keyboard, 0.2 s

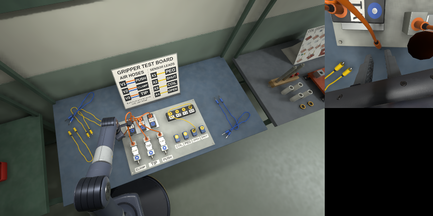R -229 994 233, 2 100 0, 62 -1 -79, 25. Base. Camera 1086, 3 92 39, 100 -3 0

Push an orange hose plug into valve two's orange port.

> f16 w1 k2 e4 l2
